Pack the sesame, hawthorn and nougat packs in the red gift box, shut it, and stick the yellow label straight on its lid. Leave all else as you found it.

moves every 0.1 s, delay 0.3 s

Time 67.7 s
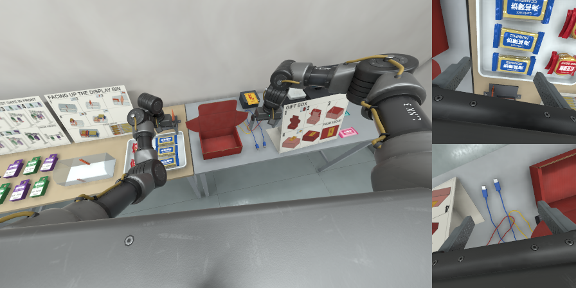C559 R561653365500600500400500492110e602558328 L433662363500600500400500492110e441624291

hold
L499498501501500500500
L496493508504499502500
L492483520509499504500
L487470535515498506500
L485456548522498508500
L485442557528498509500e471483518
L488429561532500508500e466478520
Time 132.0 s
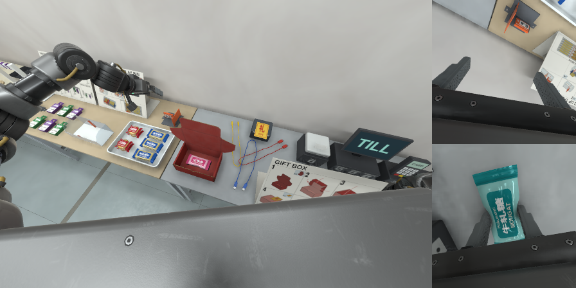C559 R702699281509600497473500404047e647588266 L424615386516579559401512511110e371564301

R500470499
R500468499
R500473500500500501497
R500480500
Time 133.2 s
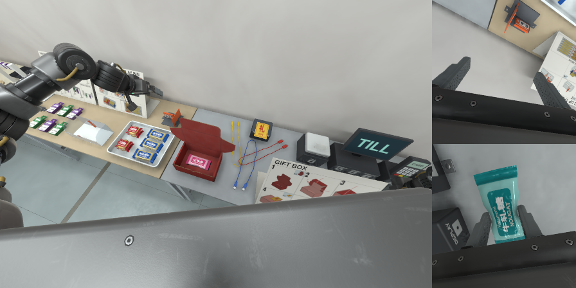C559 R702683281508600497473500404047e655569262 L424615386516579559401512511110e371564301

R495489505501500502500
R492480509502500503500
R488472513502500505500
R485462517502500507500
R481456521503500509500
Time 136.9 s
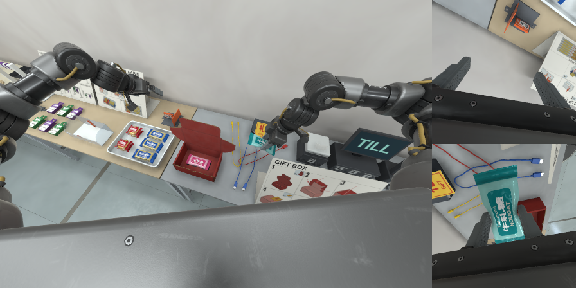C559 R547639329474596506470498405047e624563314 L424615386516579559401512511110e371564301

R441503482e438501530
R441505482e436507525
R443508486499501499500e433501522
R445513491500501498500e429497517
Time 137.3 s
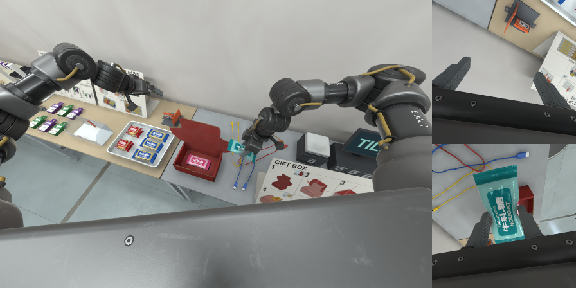C559 R524640322473596505470497405047e602563328 L424615386516579559401512511110e371564301

R449519499501501495500e430499512
R453525505502500493500
R457531512503501490500
R461536517504501489500
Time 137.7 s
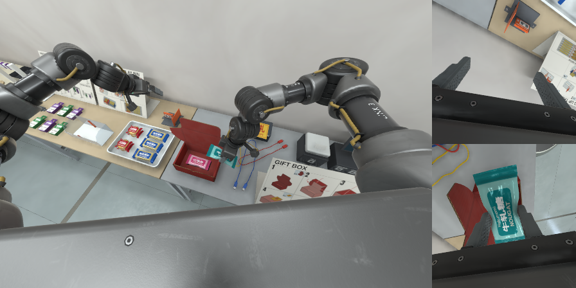C559 R503645319476597505469498405047e575563335 L424615386516579559401512511110e371564301

R464539519504501488500e428505490
R467538520504501488500e432503486
R471531520505501489500
R476526515504501491500
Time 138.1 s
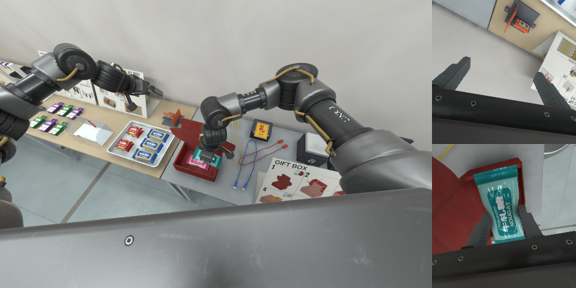C559 R489656324488599508468504405047e556568335 L424615386516579559401512511110e371564301

R483519511503500494500
R490513508502500496500
R496507505
hold
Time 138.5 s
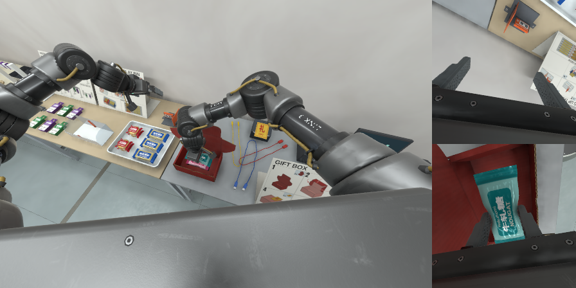C559 R478669331503599513468513406047e529571327 L425615386516579559401512511110e372564301

hold
hold
R501506501
R502513503
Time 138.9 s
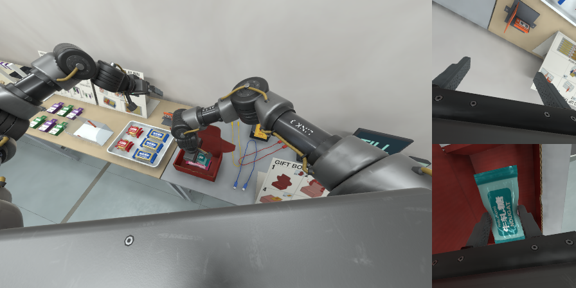C559 R476671332504599514468515406047e526572326 L424615386516579559401512511110e371564301

R503525505
R503531506
R503534505
R502530504e499526490
R501522501e499521492
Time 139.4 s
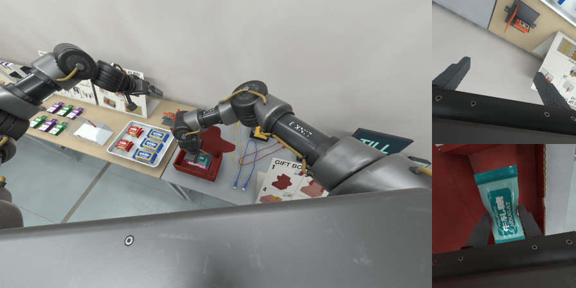C559 R477675333504599514468515406047e526576325 L424615386516579559401512511110e371564301

R501514500500500500522e499514494
R500506500
hold
hold
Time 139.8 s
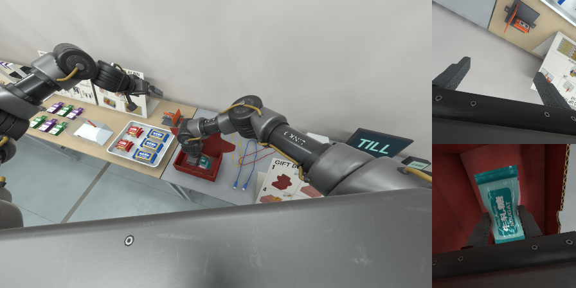C559 R478687335505599514468515406047e525585321 L424615386516579559401512511110e371564301

hold
hold
hold
R500495499
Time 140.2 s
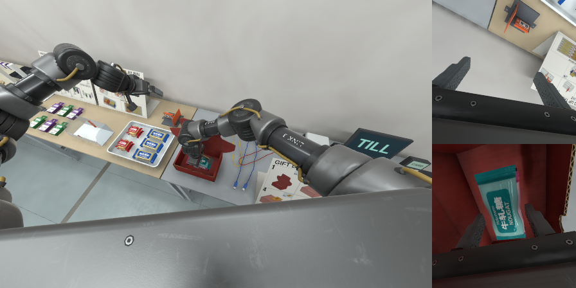C559 R478689335504599514468515406069e525586320 L424615386516579559401512511110e371564301

R500489499
R500479497
R502471495500501500466
R503461491
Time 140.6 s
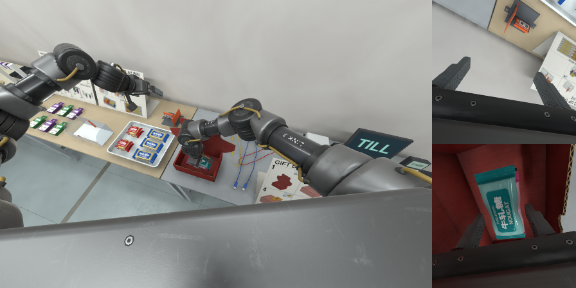C559 R478688335504599514468515406069e525586321 L424615386516579559401512511110e371564301

R505455488
R506449485e506462514
R507447483e500448513
R508447481e497441510
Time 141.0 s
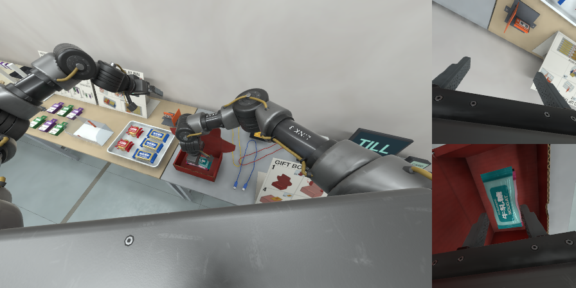C559 R479674331504599514468515407041e529578326 L424615386516579559401512511110e371564301

R509448480e496440506
R508453482e499450503 Le500500500
R507461485e500458501
R505472489e499468499
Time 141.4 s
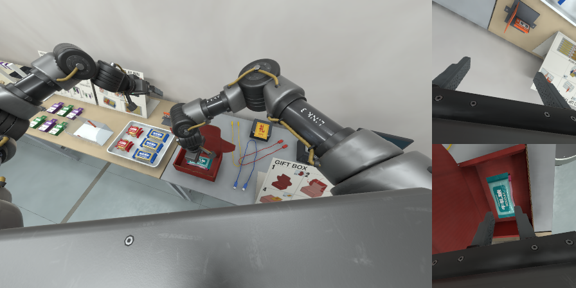C559 R481654325504599515468515407035e530557330 L424615386516579559401512511110e371564301

R504480493e498475498
R502490496e498484498
Re499494499
hold
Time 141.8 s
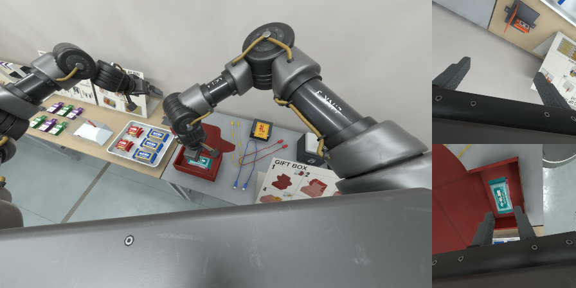C559 R483641321504599515468515407035e529544330 L424615386516579559401512511110e371564301

hold
hold
B500500497
B500500487
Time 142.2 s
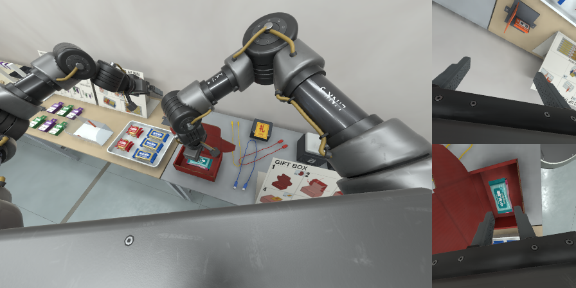C559 R483640320504599514468515407035e529542329 L425615386516579559401512511110e371564301

B499500472
R502500500 L503500501 B499500457
B499500445
B499500435
L503499501 B499500427
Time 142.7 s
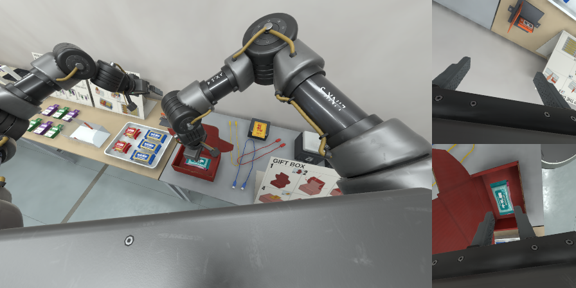C559 R484640320505599514468515407035e532542329 L425615386517579559401513511110e374564304

R501499500 B499500422
B499500421
B498500424
B498500430
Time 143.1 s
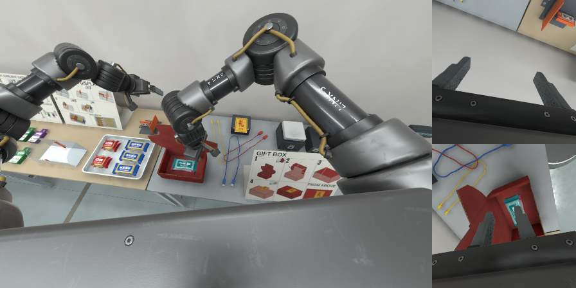C559 R484640320504599514468515407035e532542328 L425615386516579558401512511110e374564305

B499500436
B499500448
L498500499 B499500461
B500500475
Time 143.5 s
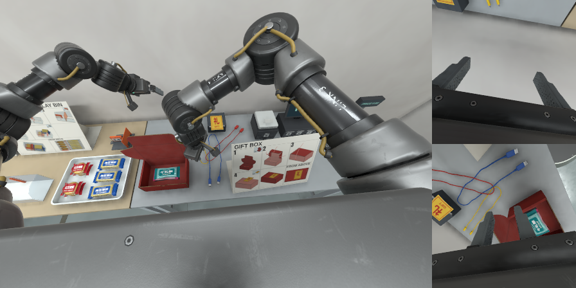C559 R484640320504599514468515407035e531542329 L425615387516580558401512511110e373564304

R498500499 L497500498 B499500491
R497500499 L497500498 B491500510
B478499529
L497498495 B464498547
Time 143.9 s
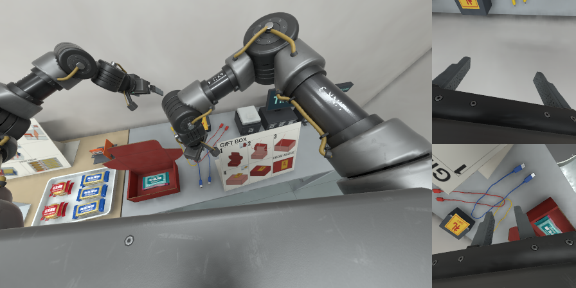C559 R483640320504599514468515407035e529542329 L425615386516580558401512511110e371564301

R498497492501499499500 B453498558
L498495490 B446497565
R500497492 B446497566
B451497561
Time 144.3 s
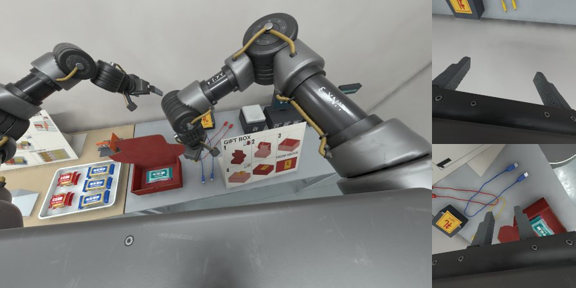C560 R483641318504599513468514406035e526542324 L424616385516580558401512511110e369563292

L504501503 B460498549
B475499531
R503503508 L503505509
R503502506 L503504508
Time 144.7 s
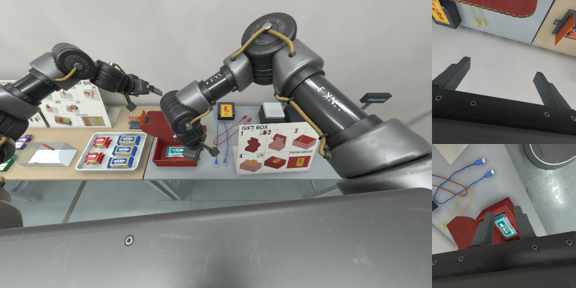C559 R483640321505599515469516406035e528542331 L424614387517579559401512511110e371564300

L503502505
hold
hold
hold
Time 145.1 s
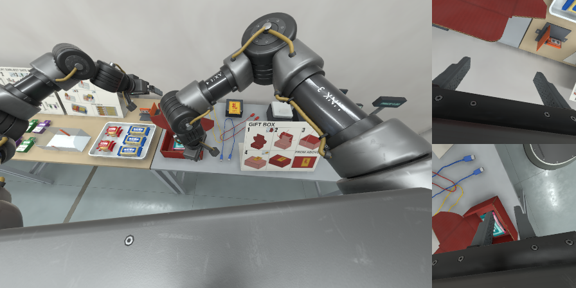C559 R483640320505599514468515406035e529542329 L424615386516579558401512511110e371564301

hold
R500501501
hold
hold
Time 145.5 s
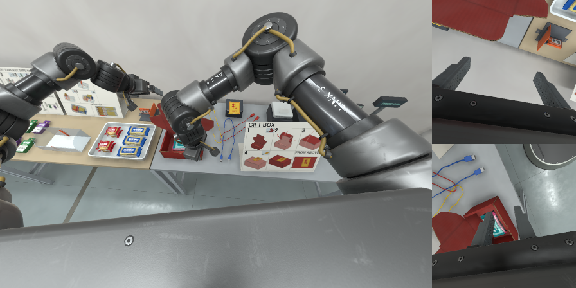C559 R483640320505599514469515406035e529542330 L425615386516579559401512511110e371564302

hold
R501499504 L499499499500503502460
R502500512499499501500 L498501500499506504460
R505500524498498501500 L497503502498512507460
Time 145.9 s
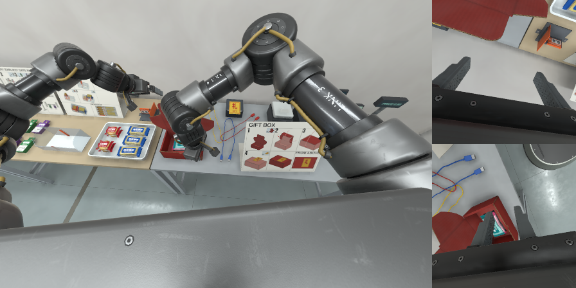C559 R483640320505599514469515406035e528542329 L424615386516579558401512511110e371564301

R507501533498497502500 L496504504496517510460
R508500544498496502500 L495505505495522513460
R509499551498495502500 L493505504495525515460
R510496554498495501500e518496505 L492506503495527516474
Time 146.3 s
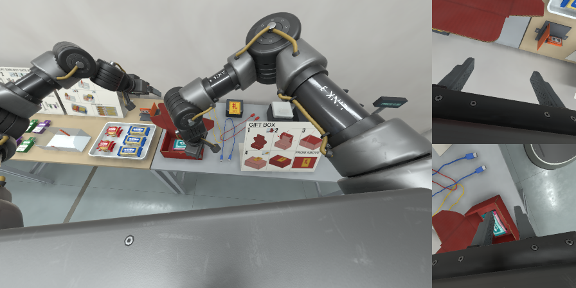C559 R485640326504599513470513406035e534542331 L424616387517581556402506521083e373562303

R511494556500495500500e513494503 L490507502494528517500
R510492557501495500500e506493501 L489511501493528516500
R510493556502495499500e501497500 L489516499493527514500
R509497553500494499500e496502499 L490522496492527512500
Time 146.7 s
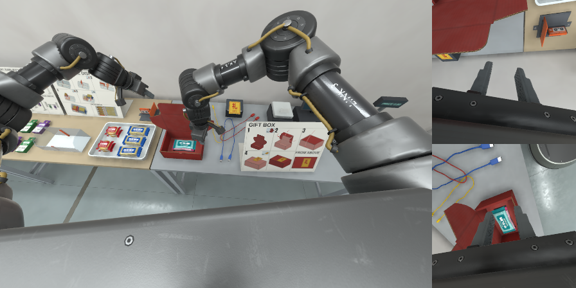C559 R488640344501599510476510404035e541541333 L421618388517588544415491552035e377557307

R508504547498494500500e490508498 L491526494491527511500
R507511538495494501500 L492530492490528510500
R506514529494494501500 L495531492490528510500e531498517
R504515519494495501500 L497531492490529510500e537497520
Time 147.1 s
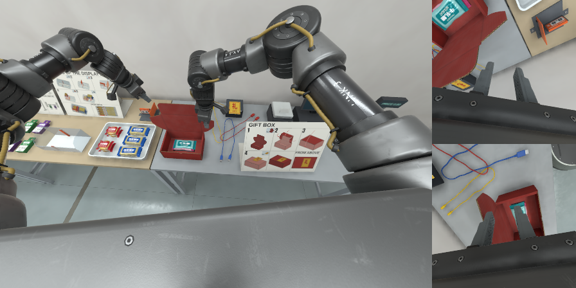C559 R492638363502599511482511402035e540541333 L417623388515594532438484576035e382555311

R502513511495496501500e485524497 L498528493490529510500
R501508504 L499524494491527509500
L499521495492523508500
R500500500500500500500 L499515496494517506500
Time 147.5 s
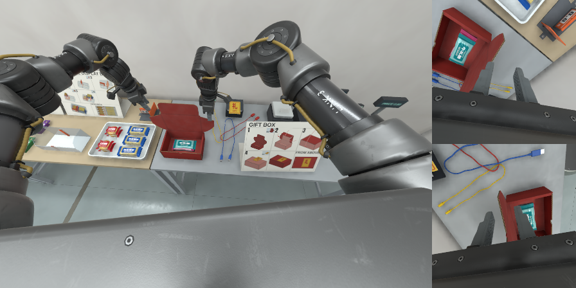C559 R494642375500600503489503401035e535547332 L415635385511598514472489595035e394554317

L499510497496511504500
hold
L499502499500502501500
hold
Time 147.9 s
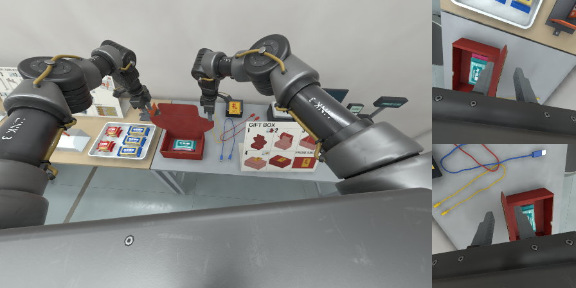C559 R494644376499600500491500400035e532552331 L414644383502600501505499600035e413558323

hold
hold
R501503500 L501503501
R500507500 L501507501
